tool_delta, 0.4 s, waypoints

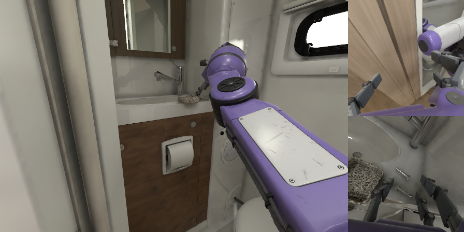R 156 88 790, -23 69 69, 82 -25 52, 69. L -260 -3 -90, 34 45 82, 92 0 -38, 128. Camera 129, 0 26 96, 100 0 0

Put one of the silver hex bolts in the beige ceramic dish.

R495497507500500500500 L500500500
